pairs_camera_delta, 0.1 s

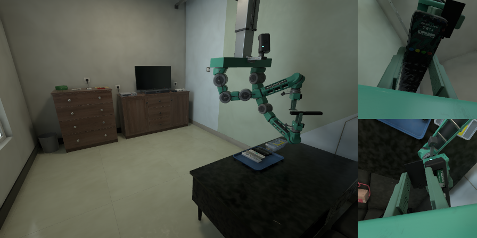R 917 -73 1300, 6 96 28, 38 -29 88, 30. L 993 -54 1320, -1 -95 -31, -33 29 -90, 43. Base. Camera 1279, 0 -95 -31

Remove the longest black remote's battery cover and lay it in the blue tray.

R: position x=-48 y=+15 z=-20 rotation rx=+0.4 ry=+3.1 rz=+2.2 grip=-6 | L: position x=+0 y=+0 z=+0 grip=-24
